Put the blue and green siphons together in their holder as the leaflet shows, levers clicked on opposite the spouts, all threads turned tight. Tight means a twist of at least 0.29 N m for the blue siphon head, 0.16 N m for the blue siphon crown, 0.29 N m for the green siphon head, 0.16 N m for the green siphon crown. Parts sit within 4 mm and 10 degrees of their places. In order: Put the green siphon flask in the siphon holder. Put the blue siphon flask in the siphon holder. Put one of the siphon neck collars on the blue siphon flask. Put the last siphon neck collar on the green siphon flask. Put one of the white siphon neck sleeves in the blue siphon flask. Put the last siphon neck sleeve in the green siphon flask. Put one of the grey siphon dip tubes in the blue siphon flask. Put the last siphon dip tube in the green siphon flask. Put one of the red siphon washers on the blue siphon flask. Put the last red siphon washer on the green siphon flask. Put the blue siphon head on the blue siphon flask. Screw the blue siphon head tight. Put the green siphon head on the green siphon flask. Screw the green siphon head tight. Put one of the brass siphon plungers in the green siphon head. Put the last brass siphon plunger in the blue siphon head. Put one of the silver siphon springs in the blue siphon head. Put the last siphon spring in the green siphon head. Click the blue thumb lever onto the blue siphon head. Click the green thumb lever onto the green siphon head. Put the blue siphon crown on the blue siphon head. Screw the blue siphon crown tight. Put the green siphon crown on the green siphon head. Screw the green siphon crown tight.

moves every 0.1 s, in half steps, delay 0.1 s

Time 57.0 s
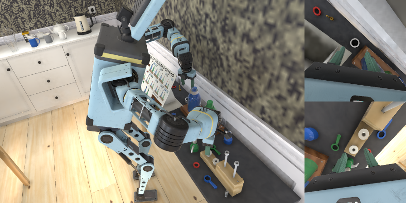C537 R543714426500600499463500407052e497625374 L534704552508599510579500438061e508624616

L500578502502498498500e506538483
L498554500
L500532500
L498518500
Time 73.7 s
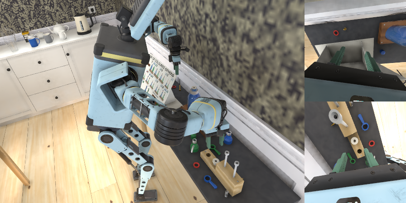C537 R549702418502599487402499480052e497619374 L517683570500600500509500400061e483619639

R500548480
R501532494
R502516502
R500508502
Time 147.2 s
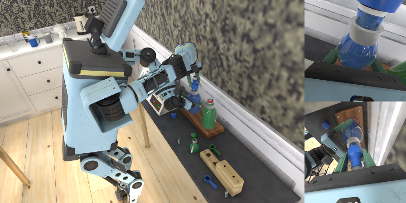C537 R540680520515593467591500542043e508617465 L544711522574540554558500419083e473637542

R498498499
hold
R497488501
R497476501
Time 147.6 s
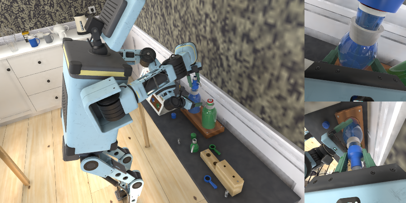C537 R540680520515593467591500542043e509617465 L544711522574540554558500419083e473637542

R498462499
R500454500
R500460500
R498474499
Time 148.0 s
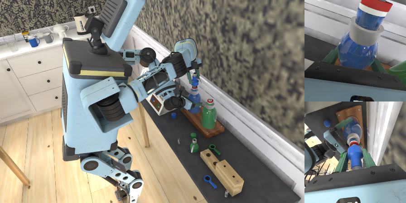C537 R540672520515593467591500542043e508613465 L544711522574540554558500419083e473637542

R500486500
R500492500
hold
hold
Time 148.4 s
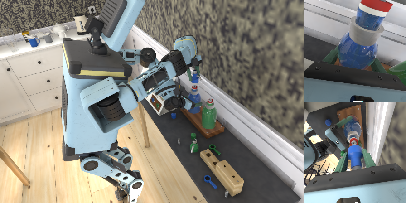C537 R540669520515593467591500542043e508612465 L544711522574540554558500419083e473637542

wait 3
R500510500
R500524500500502500500
R498536499
R498540499
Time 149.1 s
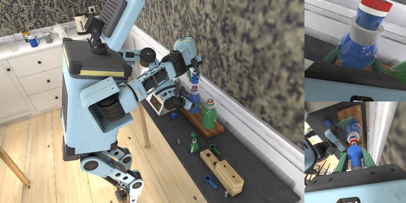C537 R540671520515593467591500541043e508613465 L544711522574540554558500419083e473637542

R500536500
R500528500
R500522500e498504505
R500520500e498504505
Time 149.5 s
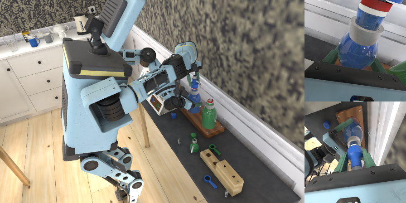C537 R539679520515593467591500541043e509617465 L544711522574540554558500419083e473637542

R500514500
R500514500
hold
L500500500
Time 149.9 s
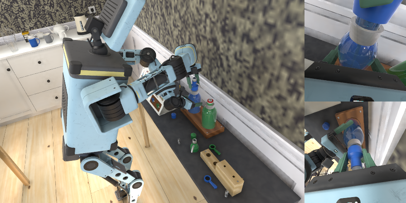C537 R539682520515593467591500541043e508619466 L544711522574540554558500419083e473637542

hold
hold
R501502498500500500540
R501502498500500500540
R503502499500500500540
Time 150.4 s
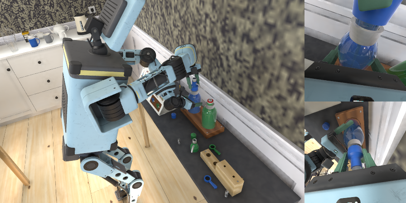C537 R539683520515593467591500541051e508619466 L544711522574540553558500419083e473637542

R500500500500500500540
R499500502500500500537
hold
R500500500
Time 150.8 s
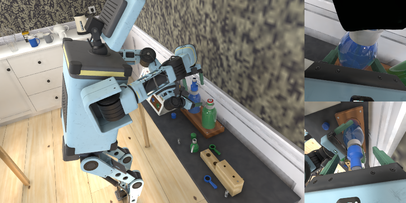C537 R539683520515593467591500541109e508619466 L544711522574540553558500419083e473637542

hold
R500500500502500501500
R500500500505500502500
R500502500511500505500
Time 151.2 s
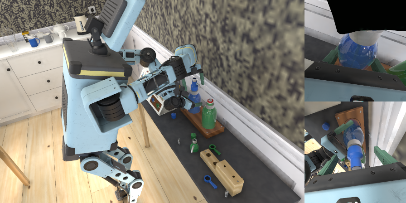C537 R539683520514593468591500541110e508619466 L544711522574540553558500419083e473637542

R501504498518500508500
R501504498526500511500
R500502500529500513500
R500500500527500512500
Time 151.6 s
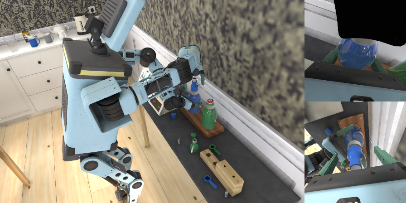C537 R539683520508598482591500541110e514618458 L544711522574540553558500419083e473637542

R498500499524500510500
R498502499518500508500
R500502500513500506500
R500502500507488505500
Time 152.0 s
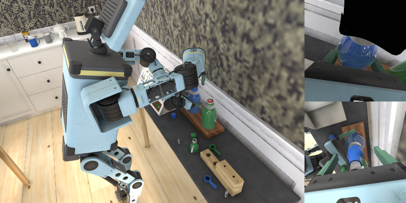C537 R539684520501600498591500541110e519619448 L544711522574540553558500419083e473637542

R500500500501470503500e501498498
R500500500500448500500
R500500500500426500500
R500500500500416500500e500502500
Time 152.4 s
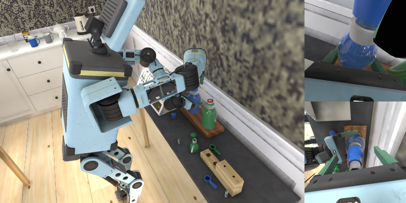C537 R539683520500600500576500565110e520619446 L544711522574540553558500419083e473637542

R502500501500412500500
R500500500500420500500
R501502498500436500500
R500500500500458500460
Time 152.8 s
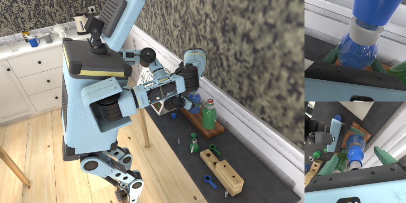C537 R539684520500600500525500597110e520620446 L544711522574540553558500419083e473637542

R500500500500482500460
R500500500500496500460
R500500500500500500460
R500500500500500500460
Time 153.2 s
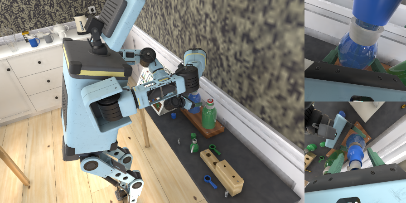C537 R539684520500600500511500599064e520621446 L544711522574540553558500419083e473637542

R500500500500500500460
R500500500500502500460
R500500500500502500490
R500500500500514500490e499492502
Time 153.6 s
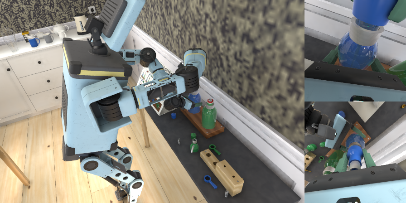C537 R539684520500600500512500599043e520621446 L544711522574540553558500419083e473637542

R500500500500538500490
R500500500500566500500
R500500500500592500500
R500500500500606500500e498492499
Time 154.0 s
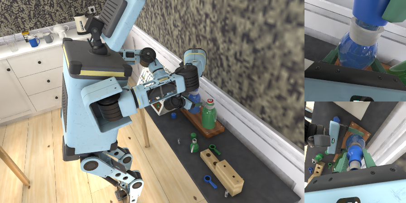C537 R539684520500600500546500589043e520620446 L544711522574540553558500419083e473637542

R500500500500610500500
R500500500500612500500
R500500500500612500500e500492500
R500500500500610500500
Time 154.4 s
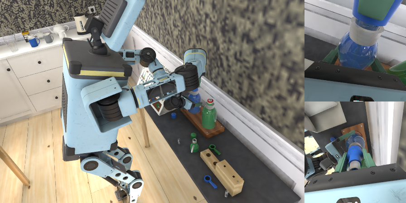C537 R539684520500600500596501527043e520619446 L544711522574540553558500419083e473637542

R500500500500612500500
R502500501500612500500e497492501
R502500501500612500500
R502500501500612500500
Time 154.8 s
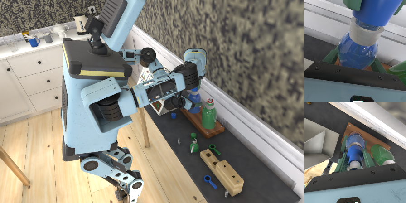C537 R539684520499600500585501447043e520618446 L544711522574541553558500419083e473637542

R500500500499612497500e499490502 L498500499500500500500
R500500500499612497500
R501500498500612500500e499488502
R503500499500610500500
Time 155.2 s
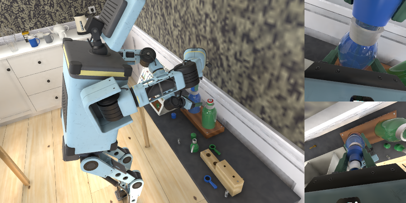C537 R539684521500600500518500402043e519616447 L544711522574540553558500419083e473637542

R502500501500610500500
R500500500500612500500e497488501
R501500498500612500500
R501500498500610500500
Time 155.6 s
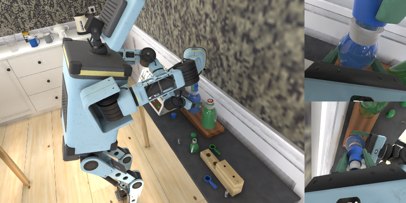C537 R539684520500600500440500420043e519614447 L544711522574540553558500419083e473637542

R500500500500612500500e496486505
R500500500500602500500
R500500500500582500500
R500500500500554500500
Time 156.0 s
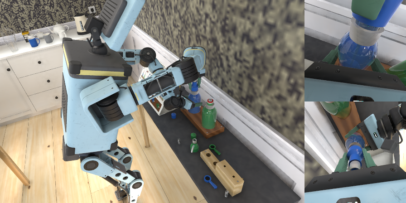C537 R539684521500600500401500484043e518612448 L544711522575540553558500418083e473637542

R501500498500526500500
hold
hold
R501500498500500500540
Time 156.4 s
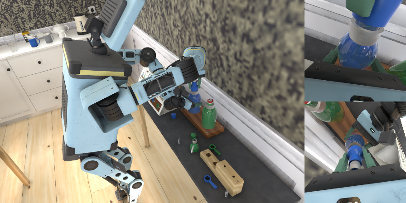C537 R539684520500600500400500501043e518611448 L544711522575540553558500418083e473637542

R500500500500500500540
R500500500500500500540
R499500502500500500540
R500500500500500500531
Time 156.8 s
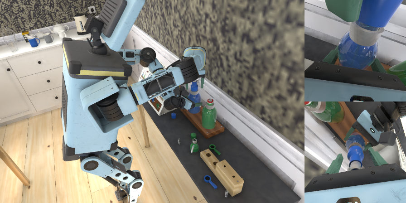C537 R539684520500600500400500501086e518611448 L544711522574541553558500419083e473637542

hold
hold
hold
R500498500500496500500
R500498500500474500500
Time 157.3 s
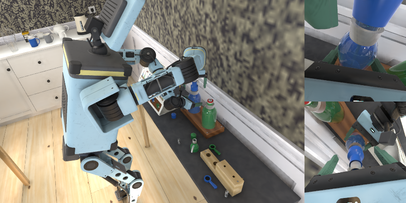C537 R539684520500600500400500501110e518611448 L544711522574541553558500419083e473637542

R500500500500448500500e500500500
R500502500500420500500
R499500502500400500500
R498500499500390500500e503510497
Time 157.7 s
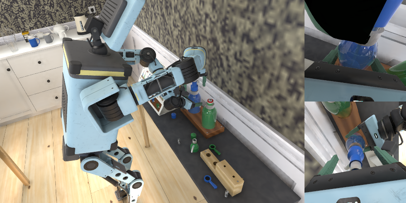C537 R539684520500600500406500466110e518612448 L544711522574541553558500419083e473637542

R498500499500388500500
R500498500500388500500
R500500500500388500500e502508496
R500500500500388500500
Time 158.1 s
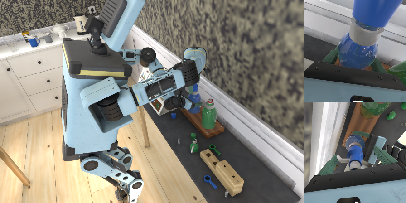C537 R539684520500600500461500408110e519615447 L544711522574541553558500419083e473637542

R500500500500388500500
R501500498500388500500e501506498
R501500498500390500500
R500500500500390500500
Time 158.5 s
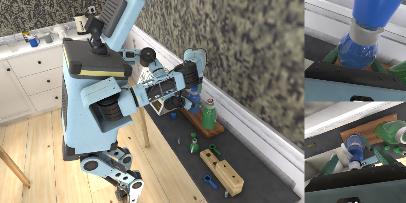C537 R539684520500600500542500409110e520616446 L544711522574541553558500419083e473637542

R500502500500388500500e502508501
R500500500500388500500
R498500499500388500500
R500500500500390500500e500502500
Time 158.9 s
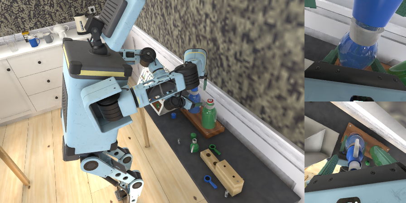C537 R539684520499600500596500470110e520618446 L544711522574541553558500419083e473637542

R500500500500388500500
R500500500500388500500
R501502498500388500500e500504500
R500500500500388500500
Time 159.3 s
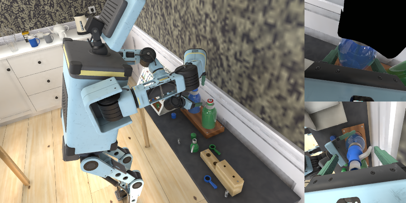C537 R539684520500600500587501550110e520620446 L544711522574541553558500419083e473637542

R500498500501390498500
R500502500500388500500e501504498
R500500500500390500500
R499498502500408500500
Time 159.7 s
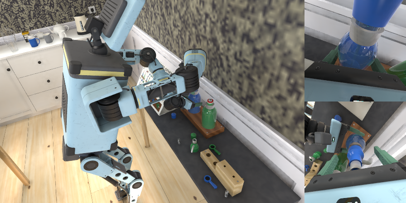C537 R539684520500600500521500598110e520620446 L544711522574541553558500419083e473637542

R500498500500432500460
R500500500500462500460
R500502500500488500460
R500500500500500500460
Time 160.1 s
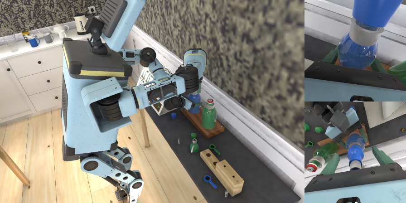C537 R539684520500600500470500595093e520621446 L544711522574541553558500419083e473637542

R500500500500502500460
R498500499500500500460
R498500499500500500460
R501500498500500500490
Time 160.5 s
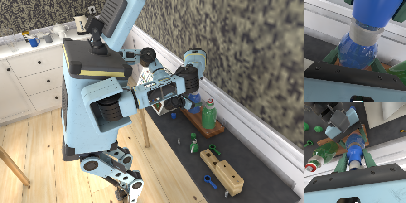C537 R539684521500600500469500595045e520621446 L544711522574540553558500419083e473637542

R501500498500504500490
R501500498500526500490e499492502
R500500500500554500500
R500500500500582500500
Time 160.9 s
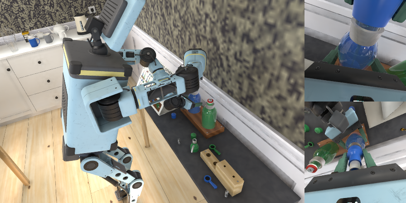C537 R539684520500600500476500597044e520621446 L544711522575540553558500418083e473637542

R500500500500604500500e499496502
R500500500500612500500
R500500500500616500500
R500500500500618500500e499492502
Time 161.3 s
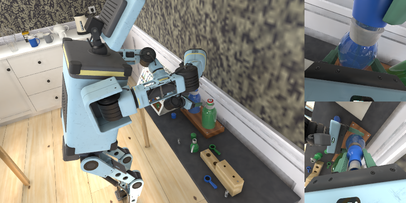C537 R539684520500600500544500590044e520620446 L544711522575541553558500418083e473637542

R500500500500616500500
R500500500498616499500
R500500500498614499500e499492502
R500500500500594500500
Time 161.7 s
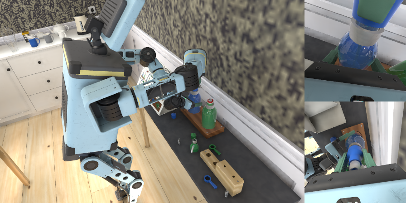C537 R539684520500600500597501525044e520619446 L544711522575541553558500418083e473637542

R500500500500570500500
R502500501500538500500
hold
R502500501500502500500
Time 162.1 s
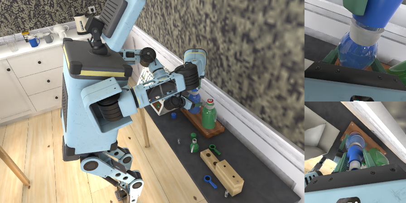C537 R539684520499600500596501473044e520618446 L544711522574541553558500419083e473637542

hold
R500500500500504500500
R500500500501524498500
R502500501500548500500e497492501
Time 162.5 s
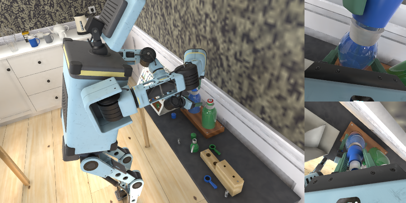C537 R539684520499600500596501471044e520618446 L544711522574541553558500419083e473637542

R502500501500574500500
R502500501500596500500
R500500500501604498500e501492503
R502500501500606500500
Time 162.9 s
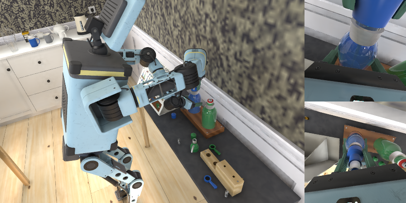C537 R539684520499600500569501427044e520617446 L544711522574541553558500419083e473637542

R502500501500606500500
R503500499500604500500e498488504
R503500499500604500500
R503500499498606499500
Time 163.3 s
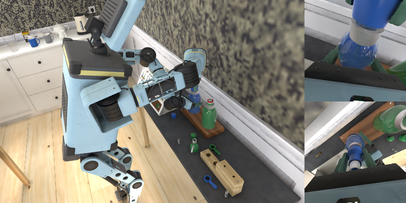C537 R539684520499600501497501400044e519616447 L544711522574541553558500419083e473637542

R501500498498606499500e497490501
R501500498500606500500
R501500498500606500500e498486505
R501500498498602499500
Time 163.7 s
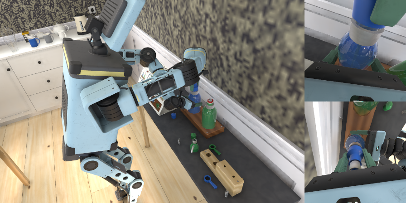C537 R539684521500600501427500431044e519614447 L544711522574540553558500419083e473637542

R501500498498586499500
R501500498500566500500
R501500498500536500500
R501500498500512500500
